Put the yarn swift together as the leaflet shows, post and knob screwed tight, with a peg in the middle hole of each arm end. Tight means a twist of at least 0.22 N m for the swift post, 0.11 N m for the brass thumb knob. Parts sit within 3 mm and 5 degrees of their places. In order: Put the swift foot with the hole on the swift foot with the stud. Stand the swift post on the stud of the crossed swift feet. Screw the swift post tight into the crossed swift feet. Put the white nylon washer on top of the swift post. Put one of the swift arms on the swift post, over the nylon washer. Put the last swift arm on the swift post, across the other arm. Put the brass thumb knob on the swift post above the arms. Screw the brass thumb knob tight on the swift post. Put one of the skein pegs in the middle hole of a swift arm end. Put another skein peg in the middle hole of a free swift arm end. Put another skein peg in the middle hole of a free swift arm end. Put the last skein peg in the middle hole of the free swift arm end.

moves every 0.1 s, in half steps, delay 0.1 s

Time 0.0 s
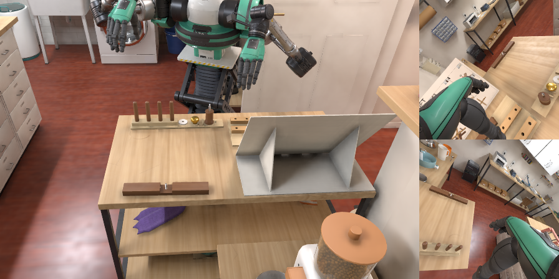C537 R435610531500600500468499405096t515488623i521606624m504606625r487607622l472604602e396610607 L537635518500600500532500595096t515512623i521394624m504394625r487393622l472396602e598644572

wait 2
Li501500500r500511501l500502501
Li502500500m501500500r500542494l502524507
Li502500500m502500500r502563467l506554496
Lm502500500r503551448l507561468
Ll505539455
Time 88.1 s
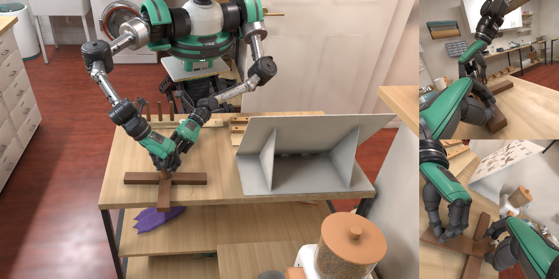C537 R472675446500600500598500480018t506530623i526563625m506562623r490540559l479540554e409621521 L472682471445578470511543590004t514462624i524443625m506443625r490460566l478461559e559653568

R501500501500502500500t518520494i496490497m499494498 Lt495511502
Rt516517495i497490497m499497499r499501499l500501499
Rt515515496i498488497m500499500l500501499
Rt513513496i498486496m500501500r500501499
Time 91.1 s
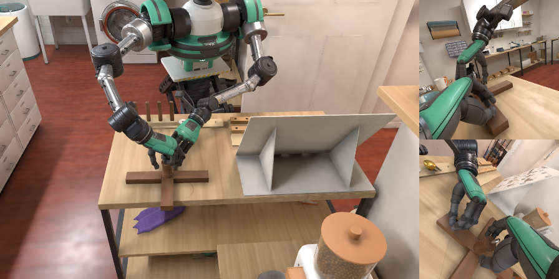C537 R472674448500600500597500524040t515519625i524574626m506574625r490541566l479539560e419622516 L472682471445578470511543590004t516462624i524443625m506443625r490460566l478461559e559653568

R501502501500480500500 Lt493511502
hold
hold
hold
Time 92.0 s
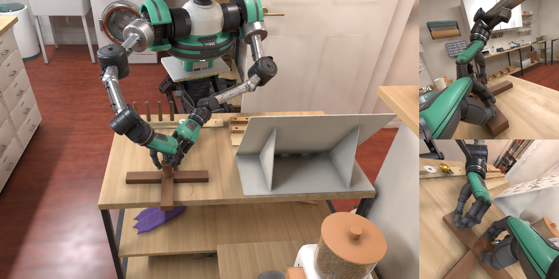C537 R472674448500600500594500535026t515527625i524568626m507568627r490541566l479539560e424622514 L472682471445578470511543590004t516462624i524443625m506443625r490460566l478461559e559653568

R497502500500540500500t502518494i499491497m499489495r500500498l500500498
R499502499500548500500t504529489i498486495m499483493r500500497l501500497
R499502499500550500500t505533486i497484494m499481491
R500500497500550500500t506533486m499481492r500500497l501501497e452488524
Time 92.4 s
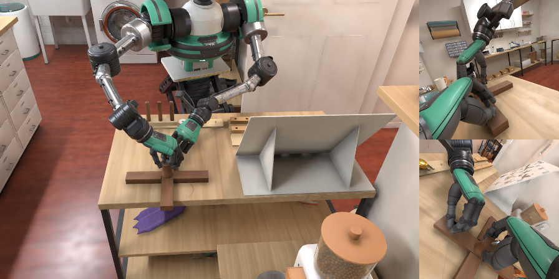C537 R472675448500600500600500510022t513529624i524565625m506567626r490541564l479539558e415622518 L472682471445578470511543590004t516462624i524443625m506443625r490460566l478461559e559653568

R500500497500548500500i497486495r500500497
R500500497499530499500t510531487l500500498
Rt512529489i498489497m500482493r500500497l500500498
R500500494500504500500t513527490i498490497m500483493l500500498
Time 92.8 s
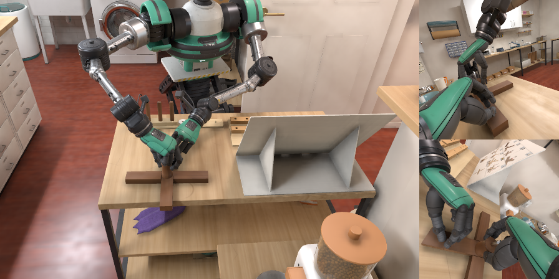C537 R472675449500600500598500479020t509530623i524563624m506568626r490540560l479540555e406620522 L472682471445578469511543590004t516462624i524443625m506443625r490460566l478461559e559653568

Rt513525491i498491497r500501497l500501498
Rt513523492i497492497m499486494l500501498
R500500497500500500500t510517495i498494498m499489496 Lt494513502
R500500497500496500500t502506499i499498500m500496499r500500501l500499500
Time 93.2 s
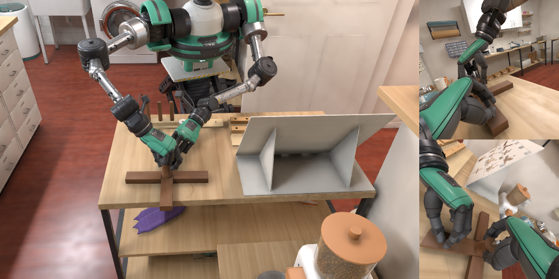C537 R472674448500600500598500478021t511529624i524564625m507568626r490541557l478541552e406620522 L472682471445578469511543590004t516462624i524443625m506443625r490460566l478461559e559653568

R500500497500490500500t498500500i501500500m500501500r500499501l500499501
R499500496500470500500t498499500i500501500
R499502496500448500500t498499500i500501500m500502500
R499502496500438500500t499498500i500502500m500502500
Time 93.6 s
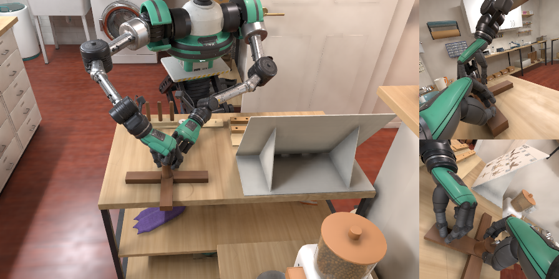C537 R472674448500600499600500501026t510527624i525566625m507570626r490540558l478540553e412622519 L472682471445578469511543590004t516462624i524443625m506443625r490460566l478461559e559653568

R499502499503440500500t500494500i500505500m500505500r500500502l501500502
R499500499503462500500t503493500i499508500r500500503l501499504
Rt504495500i499506500m499503499r500499504
Rl500500504
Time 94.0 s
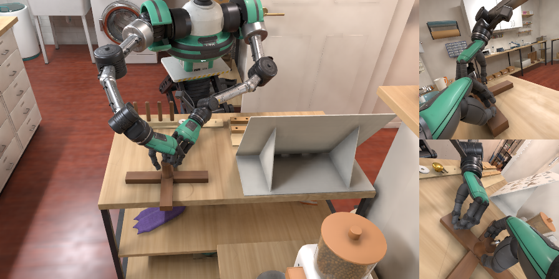C537 R472674448500600500595500530038t512520624i524574625m507574626r490540561l479539556e422622515 L472682471445578470511543590004t516462624i524443625m506443625r490460566l478461559e559653568

Rt502499500r500500502 Lt494513502
R501502499t502504500i500497500m500497500r500501504l500500503
Rt501510500i500492500m500491500 Lt494514503
R500504497t501512500i500488500m500488500
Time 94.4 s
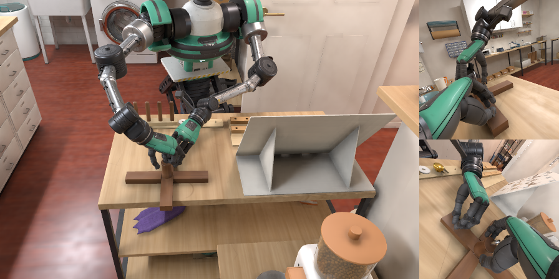C537 R472674448500600500596500529036t514522624i524572625m506573625r491540565l479539559e422622515 L472682471445578470511543590004t516462624i524443625m506443625r490460566l478461559e559653568

Rt500502500i500497500m500498500
Rt501509498i499497499m500496498r499500499l500500499
Rt503525490i498491496m499489494r500500497l500500497
Rt503528489i498488496m499487494l501500497
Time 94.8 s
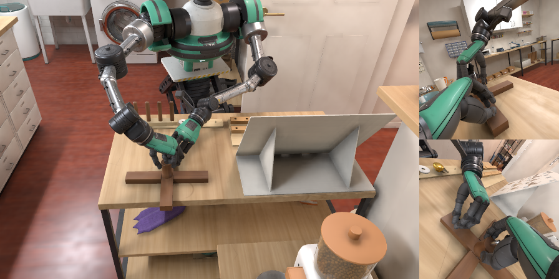C537 R472675448500600500596500529024t515528624i524566625m506568625r490540565l479539559e422623514 L472682471445578469511543590004t516462625i524443625m506443625r490460566l478461559e559653568

R500500497500504500500t502524491m500488495r500500497
R501500499500510500500t503527490i498486496m500485495r500500497l501501497 Lt494514501
R501500499500524500500t503530487i498484495m500483493e468492513 Lt494515501
R500500497500536500500t504534484i498483494m499481492r500500497
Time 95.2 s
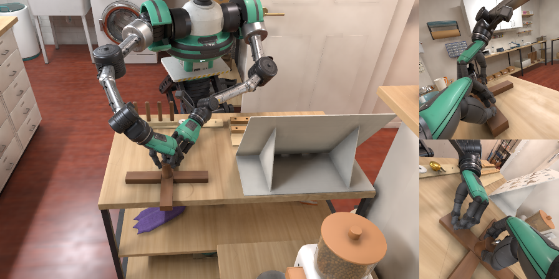C537 R472675448500600500598500521021t514530624i524565625m506567625r490540561l479540555e419622516 L472682470445578470511543590004t516462624i524443625m506443625r490460566l478461559e559653568

R500500497500542500500t506536483i497483494r500500497l500500498
R500500497500544500500m499480491l500500498
R501500496499544499500t510536483r500501497l500500498
R501500496497542500500
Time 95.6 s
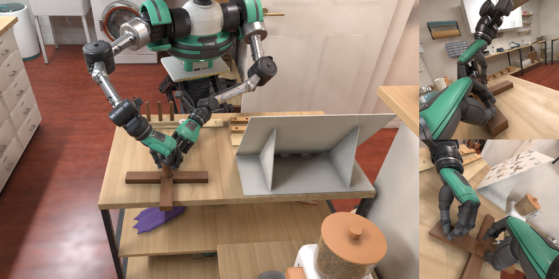C537 R472675448500600500600500494020t508530623i524563624m507568625r491540558l479540553e412621519 L472682470445578469511543590004t515462623i524443625m506443625r490460566l478461559e559653568

R501500496500528500500t514536483l500501499
R500500494500512500500i498486495m498479491r499501499l500501499
hold
Rt516536483r499502499l500501499
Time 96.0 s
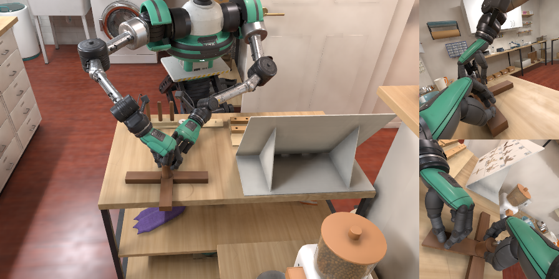C537 R472675449500600500598500479020t508530623i525562624m506568625r490542556l478541552e407621522 L472682470445578469511543590004t515462623i524443625m506443625r490460566l478461559e559653568

R500500494500504500500t516535484i496487495m499480491 Lt495515503
R501500496500520500500
R501500496500532500500t515534484m500480492
R500500494500524500500
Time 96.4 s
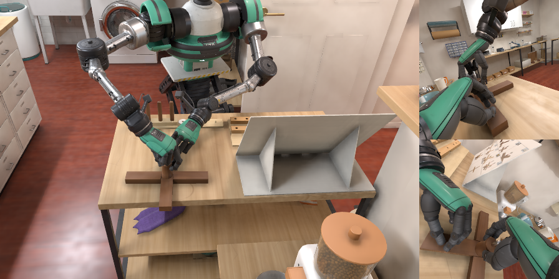C537 R473675449500600500595500470020t513530623i524562624m504568625r490543556l478542551e405621523 L472682470445578469511543590004t515462624i524443625m506443625r490460566l478461559e559653568

Rt506533484m501480491
R497498494499504501500t494520491i499490497m500485494
Rt493512495i499488496m500495499
Rt494509497i500488497m500497500
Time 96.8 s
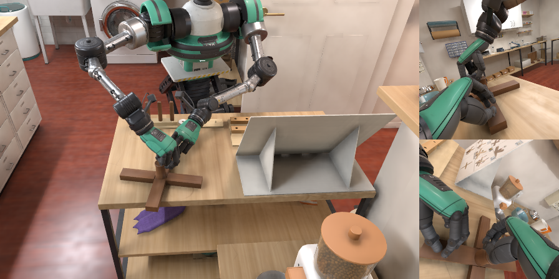C537 R473675448500600500593500463000t525552616i522558623m505551619r490543556l478542551e404620524 L472682470445578469511543590004t517462624i524443625m506443625r490460566l478461559e559653568

Rt494505499i500489497m500499501
Rt494502500i499491497m500500501 Lt493516503
R500502508t493494503i499497499m501506503r500499502l500499501
R505502518t492478506i500509501m501517504r500499504l501499503
